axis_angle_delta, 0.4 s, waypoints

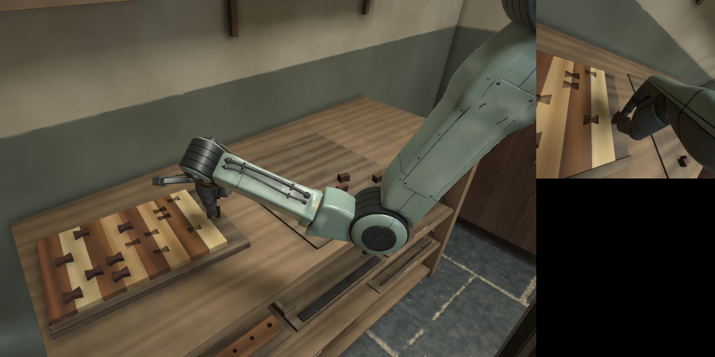R 605 141 94, 3 -5 -100, 68 -74 5, 0, tips 20 43 148, 22 71 150, 8 53 78, -14 51 69. Base. Camera 38 557 649, 56 -61 -56, -74 -67 0

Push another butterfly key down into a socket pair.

position: 7.3 13.0 -0.1; rotation: 0.03 -0.02 1.00 21.5; gripper: 0.0; thumb: 0.1 0.5 -0.1; index: 0.1 -0.6 -0.1; middle: 0.0 0.0 0.1; ring: 0.0 0.0 0.0
base: 0.0 0.0 0.0
